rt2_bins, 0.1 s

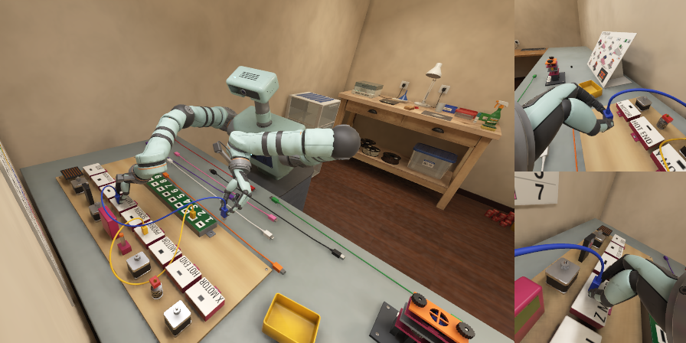R 723 -84 48, 37 -2 -93, -3 -100 1, 3, tips 13 29 103, 13 51 105, 6 38 53. L 580 267 154, 71 0 -71, 0 -100 0, 5, tips 14 -26 104, 15 -49 106, 6 -38 53. Base. Camera 911 609 565, -68 -53 -51, -66 74 12

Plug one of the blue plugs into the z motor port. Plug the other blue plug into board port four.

0 128 128 128 128 128 128 255 125 111 139 124 146 139 128 128 128 128 128 128 128 128 128 255 128 128 128 128 128 128 128 128 128 128 128 128
